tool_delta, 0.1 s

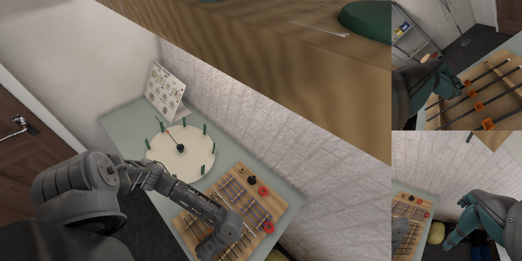R 204 340 -42, 0 100 0, 92 0 40, 96, tips 15 -12 123, 21 106 124, 4 106 125, -13 107 122. L 34 823 34, 0 100 1, 78 -1 63, 0, tips 15 -38 124, 24 -52 126, 6 -52 125, -10 -42 56. Base. Camera 1641, 0 78 63, 100 0 0

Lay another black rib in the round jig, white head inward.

R500500500t500500500 L504503484500500498500t501490497i498507497m500505497r500500500
